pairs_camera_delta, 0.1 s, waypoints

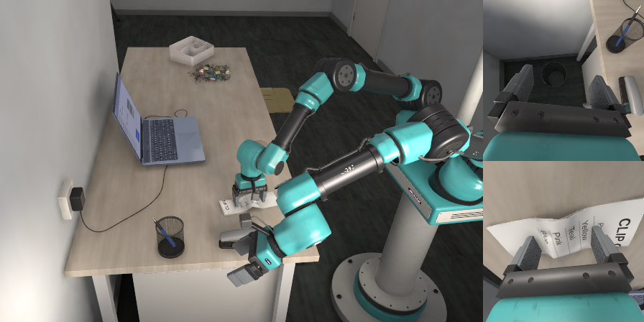R 27 133 1472, -4 82 57, -95 14 -28, 87. L -7 237 978, -80 49 35, 10 -47 88, 94. Camera 965, 4 -82 -57

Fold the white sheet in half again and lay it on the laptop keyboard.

R: position x=+0 y=+4 z=+3 rotation rx=+0.1 ry=-0.1 rz=+0.2 grip=-29 | L: position x=+0 y=+0 z=+0 rotation rx=-0.1 ry=+0.6 rz=+0.3
